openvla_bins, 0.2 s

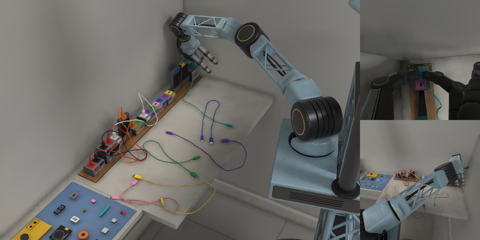R 68 -311 2632, 24 51 82, 79 39 -48, 4, tips 0 -12 159, 30 125 157, 0 15 160, -30 125 157. Base. Camera 2290, -2 -79 -61

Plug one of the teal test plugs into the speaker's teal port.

128 128 128 128 128 128 0 128 140 118 128 123 133 128 110 113 128 122 133 128 128 128
